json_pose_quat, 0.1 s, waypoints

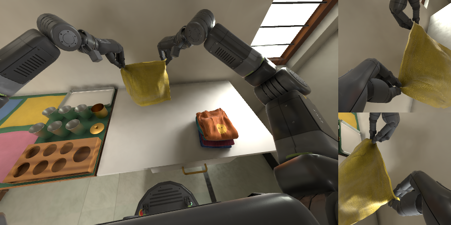R 611 -69 1125, 36 2 -93, 62 74 26, 0, tips 15 42 124, 22 51 126, 6 49 126, -12 47 122, -28 49 109. L 611 136 1125, 35 -3 -93, -62 74 -26, 0, tips 14 -41 125, 22 -52 126, 2 -50 125, -13 -47 121, -28 -49 109. Base. Head -8 48. Camera 90 -11 1383, 63 -9 -77, -14 -99 1
{"right": {"position": [0.611, -0.069, 1.125], "rotation": [0.165, 0.352, 0.918, 0.076], "gripper": 0.000, "thumb": [0.015, 0.042, 0.124], "index": [0.022, 0.051, 0.126], "middle": [0.006, 0.049, 0.126], "ring": [-0.012, 0.047, 0.122], "little": [-0.028, 0.049, 0.109]}, "left": {"position": [0.611, 0.136, 1.125], "rotation": [0.163, -0.351, 0.919, -0.077], "gripper": 0.000, "thumb": [0.014, -0.041, 0.125], "index": [0.022, -0.052, 0.126], "middle": [0.002, -0.050, 0.125], "ring": [-0.013, -0.047, 0.121], "little": [-0.028, -0.049, 0.109]}, "base": [0.000, 0.000, 0.000], "head": [-0.140, 0.837]}

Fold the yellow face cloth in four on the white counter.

{"right": {"position": [0.641, -0.070, 1.096], "rotation": [0.165, 0.350, 0.919, 0.076], "thumb": [0.021, 0.085, 0.098], "index": [0.018, 0.024, 0.112], "middle": [0.005, 0.037, 0.118], "ring": [-0.012, 0.048, 0.122], "little": [-0.028, 0.050, 0.109]}, "left": {"position": [0.641, 0.138, 1.096], "rotation": [0.161, -0.352, 0.919, -0.078], "gripper": 0.001, "thumb": [0.021, -0.086, 0.097], "index": [0.018, -0.024, 0.111], "middle": [0.006, -0.037, 0.117]}, "base": [0.000, -0.001, 0.000], "head": [-0.147, 0.835]}
